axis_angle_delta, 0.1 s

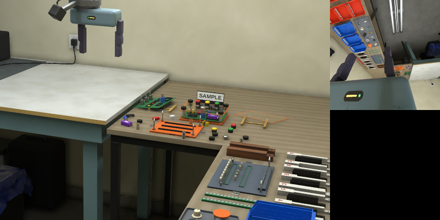R 376 -201 542, 0 0 -100, 0 100 0, 72. Base. Camera -714 -714 775, 92 27 -30, 30 -95 4

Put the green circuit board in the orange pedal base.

position: 0.1 0.0 0.0; rotation: 0.11 0.98 0.18 0.1
base: 1.8 0.0 -0.3
